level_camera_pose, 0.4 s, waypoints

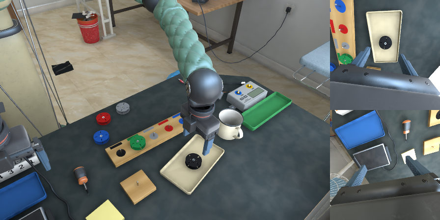R -319 484 294, 0 100 0, 85 0 53, 110. L 99 579 476, 0 100 0, 57 0 -82, 80. Camera 695, 1 69 73, 100 -1 0
R420621323500600500585500553110 L525645369500600500557500418080

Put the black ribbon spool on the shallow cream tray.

done
